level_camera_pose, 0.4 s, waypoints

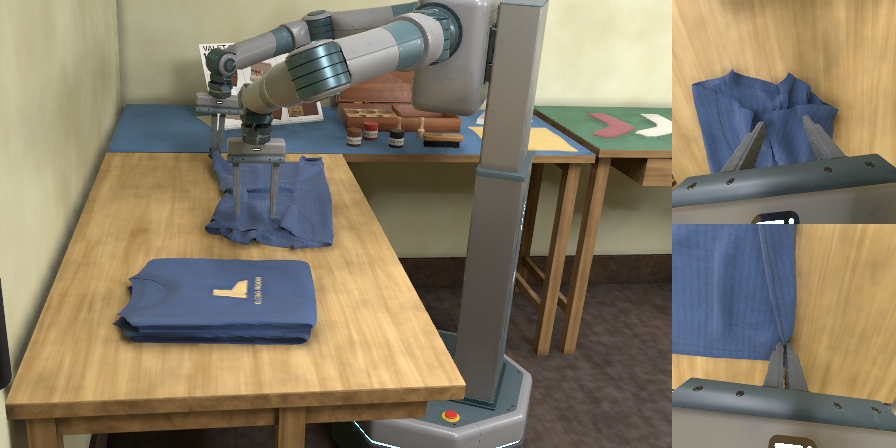R -312 663 2188, -6 100 -1, -99 -6 -14, 4. L -155 652 1709, 0 100 0, -99 0 -14, 70. Base. Camera 710, 2 37 93, 100 -5 0
R422666797494600499401494486004 L461663677500600500401500486070 B500500500

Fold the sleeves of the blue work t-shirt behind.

R422666797494600499401494486006 L459664677
